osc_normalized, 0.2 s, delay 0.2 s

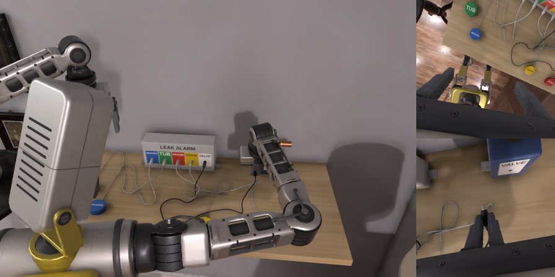R 431 -499 968, 34 -3 -94, -11 -99 0, 10. L 340 -33 1232, 0 0 -100, 0 -100 0, 110. Base. Camera -438 -265 1698, 83 -7 -56, -10 -99 -2

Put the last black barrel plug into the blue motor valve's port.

[0.101, -0.135, -0.106, -0.007, 0.001, -0.011, 0.99, 0.000, 0.000, 0.000, 0.000, 0.000, 0.000, -1.00, 0.000, 0.000, 0.000]
